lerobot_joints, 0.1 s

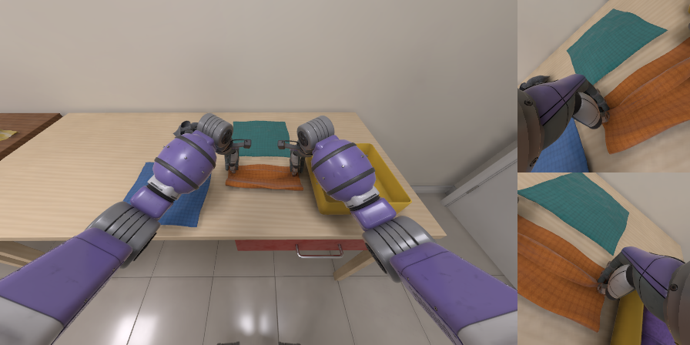R joints 68 16 -31 83 20 -89 30, 597 -129 824, -21 1 -98, 98 -5 -21, 0, tips 16 43 122, 21 57 125, 4 55 124, -13 53 122. L joints 73 15 -38 78 25 -85 30, 607 93 822, -21 1 -98, -98 5 21, 0, tips 16 -42 122, 21 -57 124, 5 -57 124, -12 -56 122. Torso joints 412. Base. Head 0 48. Camera 172 0 1290, 67 0 -74, 0 -100 0
{"right_j1.pos": 67.7, "right_j2.pos": 15.5, "right_j3.pos": -30.7, "right_j4.pos": 83.1, "right_j5.pos": 19.5, "right_j6.pos": -89.4, "right_j7.pos": 29.6, "right_grip.pos": 0, "right_thumb_x.pos": 16.3, "right_thumb_y.pos": 43.3, "right_thumb_z.pos": 122.1, "right_index_x.pos": 21.3, "right_index_y.pos": 57.4, "right_index_z.pos": 124.8, "right_middle_x.pos": 4.0, "right_middle_y.pos": 55.0, "right_middle_z.pos": 123.9, "right_ring_x.pos": -12.6, "right_ring_y.pos": 53.5, "right_ring_z.pos": 121.8, "left_j1.pos": 72.8, "left_j2.pos": 14.5, "left_j3.pos": -38.3, "left_j4.pos": 77.7, "left_j5.pos": 24.7, "left_j6.pos": -85.4, "left_j7.pos": 29.6, "left_grip.pos": 0, "left_thumb_x.pos": 15.6, "left_thumb_y.pos": -42.4, "left_thumb_z.pos": 121.6, "left_index_x.pos": 20.6, "left_index_y.pos": -57.3, "left_index_z.pos": 124.3, "left_middle_x.pos": 4.5, "left_middle_y.pos": -56.6, "left_middle_z.pos": 124.2, "left_ring_x.pos": -12.3, "left_ring_y.pos": -55.5, "left_ring_z.pos": 121.5, "t1.pos": 411.7, "forward.pos": 0.0, "left.pos": 0.0, "turn_left.pos": 0.0, "pan.pos": 0.1, "tilt.pos": 48.0}

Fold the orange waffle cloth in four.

{"right_j1.pos": 67.7, "right_j2.pos": 15.5, "right_j3.pos": -30.7, "right_j4.pos": 83.1, "right_j5.pos": 19.5, "right_j6.pos": -89.4, "right_j7.pos": 29.6, "right_grip.pos": 13, "right_thumb_x.pos": 15.3, "right_thumb_y.pos": 32.1, "right_thumb_z.pos": 124.1, "right_index_x.pos": 21.2, "right_index_y.pos": 60.9, "right_index_z.pos": 124.8, "right_middle_x.pos": 4.0, "right_middle_y.pos": 61.2, "right_middle_z.pos": 125.0, "right_ring_x.pos": -12.6, "right_ring_y.pos": 61.2, "right_ring_z.pos": 121.8, "left_j1.pos": 72.8, "left_j2.pos": 14.5, "left_j3.pos": -38.3, "left_j4.pos": 77.7, "left_j5.pos": 24.7, "left_j6.pos": -85.4, "left_j7.pos": 29.5, "left_grip.pos": 14, "left_thumb_x.pos": 14.6, "left_thumb_y.pos": -32.2, "left_thumb_z.pos": 124.7, "left_index_x.pos": 20.5, "left_index_y.pos": -61.4, "left_index_z.pos": 125.3, "left_middle_x.pos": 3.6, "left_middle_y.pos": -61.4, "left_middle_z.pos": 124.9, "left_ring_x.pos": -12.3, "left_ring_y.pos": -61.8, "left_ring_z.pos": 121.6, "t1.pos": 411.7, "forward.pos": 0.0, "left.pos": 0.0, "turn_left.pos": 0.0, "pan.pos": 0.1, "tilt.pos": 48.0}
